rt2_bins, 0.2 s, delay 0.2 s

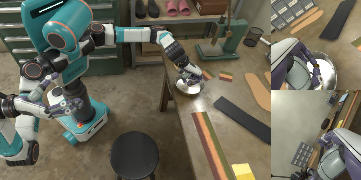R 482 -222 1123, 10 99 9, 98 -8 -19, 93, tips 15 -10 122, 21 103 119, 4 105 123, -13 105 119, -28 101 98. L 672 292 824, 11 -11 -99, -70 -72 0, 0, tips 17 -37 104, 19 -58 104, 7 -33 73, -8 -29 66, -17 -31 59. Camera 854 -356 1536, -41 48 -77, 77 64 0

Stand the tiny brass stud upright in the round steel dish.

0 128 128 128 128 128 128 0 128 128 128 128 128 128 128 128 128 128 128 128 128 128 128 130 131 113 139 139 128 254 128 128 128 128 128 128 128 128 128 128 128 128 128 128 128
